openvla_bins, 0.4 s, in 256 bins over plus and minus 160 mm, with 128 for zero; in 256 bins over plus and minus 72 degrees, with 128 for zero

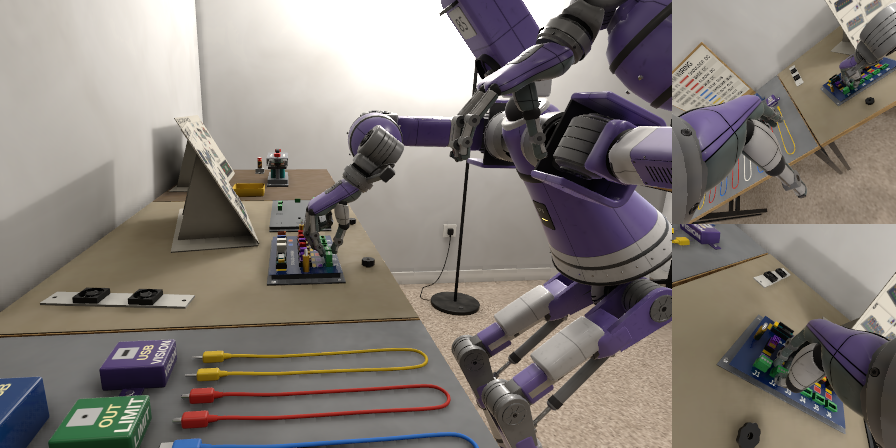R -18 48 876, -1 96 27, -99 2 -10, 8, tips 14 34 124, 25 57 126, 6 58 126, -10 43 55. L 222 -100 596, -1 97 26, 99 -2 10, 96, tips 15 12 123, 21 -106 124, 4 -106 125, -13 -107 122. Base. Camera 317, 1 -96 -26

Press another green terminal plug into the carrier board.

128 128 128 128 128 128 43 128 123 128 128 135 128 128 134 128 128 128 130 128 128 128 128 128 128 255 128 128 128 128 128 128 128 128 128 128 128 128 128 128 128
